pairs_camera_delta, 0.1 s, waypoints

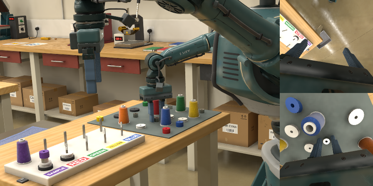R 62 92 1695, 5 98 22, -93 12 -34, 28. L -101 -24 1033, 5 97 22, 0 22 -98, 110. Base. Camera 479, -5 -97 -22

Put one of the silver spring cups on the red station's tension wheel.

R: position x=+0 y=+0 z=+0 grip=-28 | L: position x=+0 y=+0 z=+0 | base forward=+0 left=+0 turn_left=+0.0
